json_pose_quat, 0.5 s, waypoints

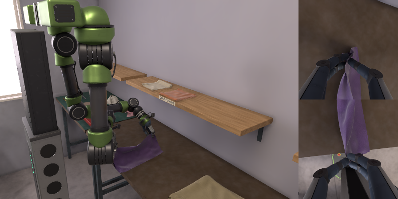R 251 60 886, 21 -13 -97, -1 -99 14, 0, tips 0 -7 143, 12 6 145, -12 9 145. L 526 60 887, 34 -18 -92, 0 -98 19, 0, tips 0 7 144, 12 -7 146, -12 -12 145. Base. Camera -240 -1055 1607, 52 78 -33, 83 -56 0
{"right": {"position": [0.251, 0.060, 0.886], "rotation": [0.068, 0.992, 0.005, 0.104], "gripper": 0.000, "thumb": [0.000, -0.007, 0.143], "index": [0.012, 0.006, 0.145], "middle": [-0.012, 0.009, 0.145]}, "left": {"position": [0.526, 0.060, 0.887], "rotation": [0.095, 0.981, 0.016, 0.171], "gripper": 0.000, "thumb": [0.000, 0.007, 0.144], "index": [0.012, -0.007, 0.146], "middle": [-0.012, -0.012, 0.145]}, "base": [0.000, 0.000, 0.000]}

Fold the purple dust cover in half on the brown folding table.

{"right": {"position": [0.251, 0.100, 0.849], "rotation": [0.094, 0.990, 0.007, 0.104], "thumb": [0.000, -0.005, 0.142], "index": [0.012, 0.004, 0.144], "middle": [-0.012, 0.008, 0.144]}, "left": {"position": [0.525, 0.099, 0.850], "rotation": [0.133, 0.979, 0.019, 0.153], "thumb": [0.000, 0.004, 0.143], "index": [0.012, -0.003, 0.145], "middle": [-0.012, -0.011, 0.145]}}
